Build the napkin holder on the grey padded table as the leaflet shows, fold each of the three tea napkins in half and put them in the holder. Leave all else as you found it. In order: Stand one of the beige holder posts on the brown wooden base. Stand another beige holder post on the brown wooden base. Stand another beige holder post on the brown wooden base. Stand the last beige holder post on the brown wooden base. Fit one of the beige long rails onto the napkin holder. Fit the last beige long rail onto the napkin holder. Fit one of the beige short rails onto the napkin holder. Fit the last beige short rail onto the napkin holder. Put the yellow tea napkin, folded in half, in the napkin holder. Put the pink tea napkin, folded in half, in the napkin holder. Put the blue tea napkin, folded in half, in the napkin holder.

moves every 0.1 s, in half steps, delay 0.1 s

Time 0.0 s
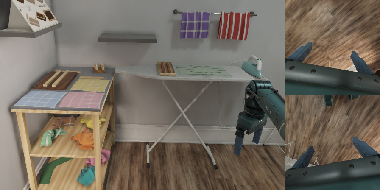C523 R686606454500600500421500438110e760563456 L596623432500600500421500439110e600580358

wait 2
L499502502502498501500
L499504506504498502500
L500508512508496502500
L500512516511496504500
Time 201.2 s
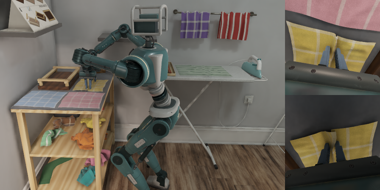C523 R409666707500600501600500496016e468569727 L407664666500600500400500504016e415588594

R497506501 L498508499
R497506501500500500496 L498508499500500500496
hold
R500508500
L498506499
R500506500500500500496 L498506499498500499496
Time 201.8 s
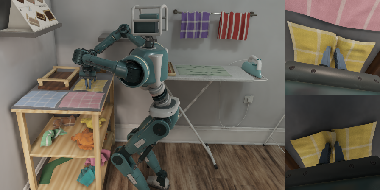C523 R409666707500600501600500496013e468569727 L407664666500600500400500504013e414588594

L498508499
hold
R500508500
R500508500498500499497 L500506500500500500497
hold
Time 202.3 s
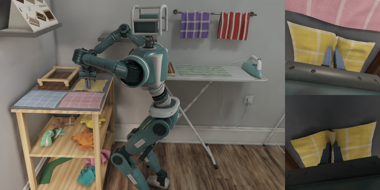C523 R409666707500600501600500496008e468569727 L407664666500600500400500504008e415588594

R499506502500500500505 L500508500500500500505
hold
R500508500500500500495 L500508500500500500495
L500506500
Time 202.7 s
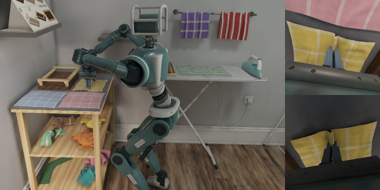C523 R409666707500600500600500496004e468569727 L407664666500600500400500504004e414588594

hold
hold
R500506500 L500508500
hold
hold
R500508500
L500506500
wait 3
R500504500 L498504499
R500500500e502506508 L498500499
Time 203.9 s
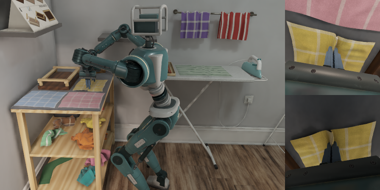C523 R409666707500600500600500496002e468569727 L407664666500600500400500504002e414588594

R500492500e507506513 L500492500
R502484501e508502514 L500482500
R500476500e509498512 L500476500
R500472500e510496510 L500474500
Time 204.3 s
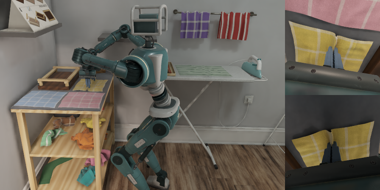C523 R409663707500600500600500496002e470569729 L407661666500600500400500504002e415587594

R499472502e511496509 L500472500
R500472500e510498510 L500470500
R500472500e509498509 L500472500
R500472500e509498509 L500474500
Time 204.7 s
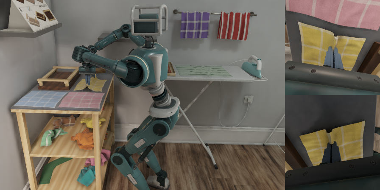C523 R409657707500600500600500496002e472569731 L407655666500600500400500504002e415583593

R500472500e510498508 L500472500
R500474500e509500509 L500472500
R500472500e509504512 L500472500
R499472502e508508514 L499472502
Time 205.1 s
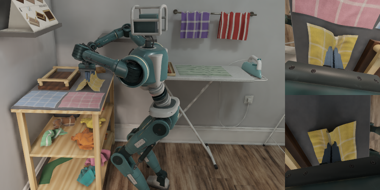C523 R409651707500600500600500496002e474568733 L407649666500600500400500504002e416581593

R499472502499500502500e508510514 L497472501
R497472501e510510515 L497470501499500502500
R497470501501500503500e509502509 L496470503500500504500
R496470503502500505500 L495468504500500504500
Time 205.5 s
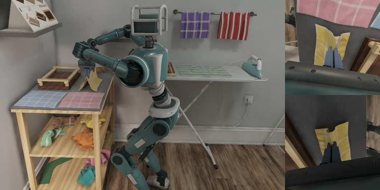C523 R408644707499600500600501496002e476570736 L407643666499600500400499504002e417578592

R495468502 L495468502500500504500
R494468503500498504500 L495468502499500506500
R492468502499498506500 L494470503501500507500
R492468502500500509500 L493470505501500507500
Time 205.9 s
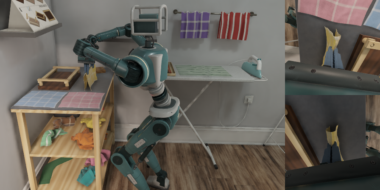C523 R407637708495600500600505497002e478568736 L406636667495600499400495504002e418574593

R489468503500500512500 L488468505501498510500
R485470506501500514500 L484468505501498514500
R479470509501500519500 L478470506500500521500
R475470509499500522500 L475470509499500522500e518470510
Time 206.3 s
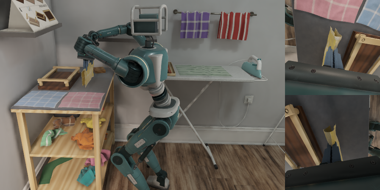C523 R404631709485599501599515497002e481566737 L403629668486599500401486503002e420570593

R472470510500498525500 L472470510500500525500
R469470510502498526500 L472470510502500526500
R472472510500500525500 L473472508500498525500
R477476508499500522500 L477476508500498521500
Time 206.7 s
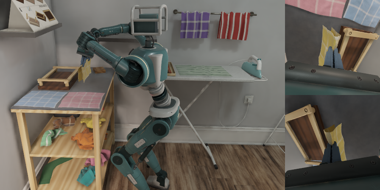C523 R398624711468595501595532498002e485565739 L397623670468595501405468503002e423565595

R483484506500500516500 L483482506500500516500
R489490503501500510500 L490490501500500509500
L496496500500500504500
hold
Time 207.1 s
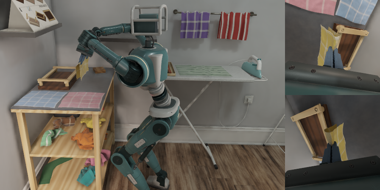C523 R395621712458591501591542498002e487564741 L394619671458591501409458502002e425562596

hold
hold
hold
hold
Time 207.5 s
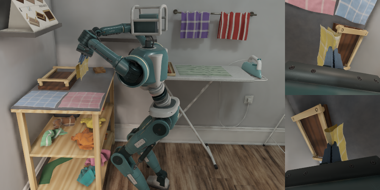C523 R395621712458591501591542498002e487564741 L394619671458591501409458502002e425562596

hold
hold
hold
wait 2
R496498500 L495498502
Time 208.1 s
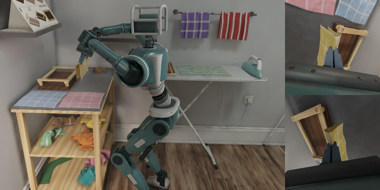C523 R395621712458591501591542498002e487564741 L394619671458591501409458502002e425562596

R490496501501500503500 L489496503500500504500
R481494506501500507500 L483494506501500507500
R475490509499500511500 L477490508501500510500
R467486509498500512500 L469488510500500512500
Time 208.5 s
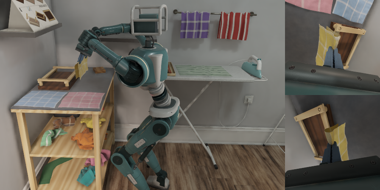C523 R392620713455589501589545498002e486565741 L391618672455589501411455502002e425562597

R462484511499500513500 L462486511499500513500
R462486511501500514500 L462486511499498513500
R460488510501500514500 L463488509500498516500e509496516
R460490510501498514500e489502491 L463490509500500516500e507498516
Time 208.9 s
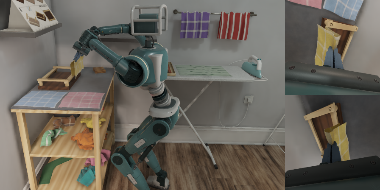C523 R384617715446584501584554498002e485566740 L383615675447585501415447501002e426563600

R460492510499498513500 L460492510501500514500e504504514
R458494509499500513500 L459496507500500512500e499508513
R458498506499500513500 L459498507500500512500
R459500507499500513500 L460500506499500513500
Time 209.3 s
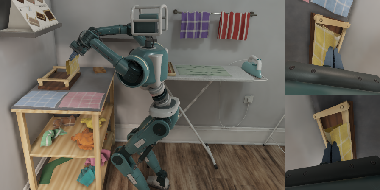C523 R375615717438579501579562499002e482567739 L375614677438579501421438501002e427563603

R459500507499500513500 L459502507499500513500
R459500507500500512500 L459502507500500512500
R459500507500500512500 L459500505500498512500
R460504506501500510500 L461502504500498512500
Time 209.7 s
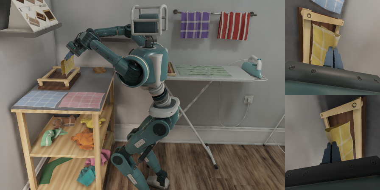C523 R366616719432573500573568499002e477570737 L366614678432573501427432501002e427567606

R463506505500500509500 L463506505500500509500
R464508503501500507500 L464510503499500506500
R467510502 L468512501500500504500
R467512502500500504500 L468512501500500504500
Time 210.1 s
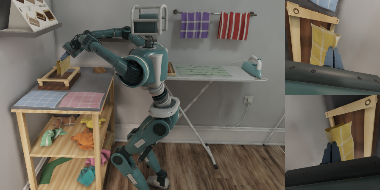C523 R358617720428569500569572499002e473573735 L358616679428569500431428500002e426571609

R467514502 L468514501e499518513
R467514502501500503500 L468514501501500503500e499518513
R468512501501500503500 L466512500500500504500e499522515
R468512501500500504500 L466512500
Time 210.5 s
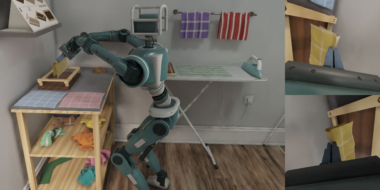C523 R351620720426568500568574500002e467578731 L351619680426567501433426500002e426575612

R467512502 L468514501500500504500
R467514502501500503500 L468514501
R469512503500502504500 L468512501501500503500
R471512502 L470512501
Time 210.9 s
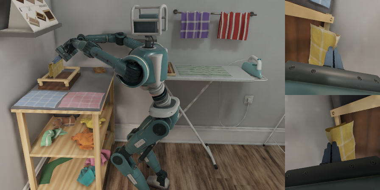C523 R344623720425566500566575500002e461583726 L344621680425566501434425500002e425581615

R474510502501500503500 L475510500498500504500
R481508501 L482508499
R490504501 L489504499
L496500500
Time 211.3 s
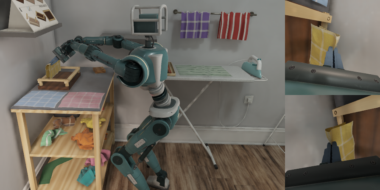C523 R339625720424565500565576500002e457588720 L339623680424565501435424501002e427588620

R499500502
R499500502
hold
hold
